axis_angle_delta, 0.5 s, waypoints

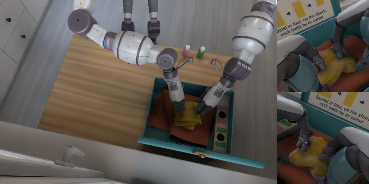R 849 211 826, 8 27 -96, 100 -2 7, 41, tips 21 28 153, 30 89 154, 6 89 155. L 866 300 826, 1 -31 -95, -90 42 -15, 38, tips 21 -29 153, 30 -87 155, 6 -87 155. Camera 1217 38 1873, -37 -4 -93, 0 100 -4

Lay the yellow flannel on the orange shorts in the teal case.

right position: 0.2 0.1 -2.2; rotation: 0.76 -0.51 -0.41 0.1; gripper: 4.2; thumb: 0.0 0.0 0.0; index: 0.0 0.0 0.0; middle: 0.0 -0.1 0.0
left position: -0.2 -0.3 -2.0; rotation: 0.87 0.10 0.49 0.1; gripper: 3.8; thumb: 0.0 0.0 0.0; index: 0.0 0.0 -0.1; middle: 0.0 0.0 0.0
